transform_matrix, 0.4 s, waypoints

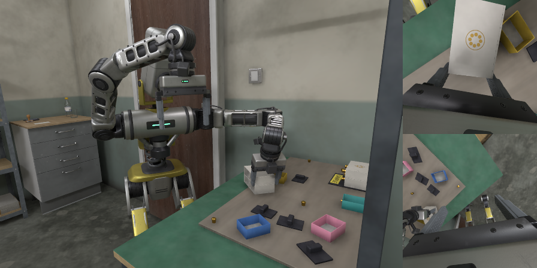R 481 2 333, 0 0 -100, 0 -100 0, 110. L 363 336 58, -33 9 -94, 26 97 0, 81. Base. Camera 1077 -159 434, -92 32 -21, 33 94 -3
right matrix: 1.000 0.000 0.001 0.481 0.000 -1.000 0.000 0.002 0.001 0.000 -1.000 0.333; gripper: 0.110
left matrix: -0.909 0.261 -0.326 0.363 0.245 0.965 0.089 0.336 0.338 0.001 -0.941 0.058; gripper: 0.081
base: 0.000 0.000 0.000

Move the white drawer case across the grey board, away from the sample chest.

right matrix: 1.000 0.000 0.001 0.481 0.000 -1.000 0.000 0.001 0.001 0.000 -1.000 0.333
left matrix: -0.910 0.257 -0.326 0.361 0.241 0.966 0.087 0.337 0.338 0.001 -0.941 0.058; gripper: 0.099
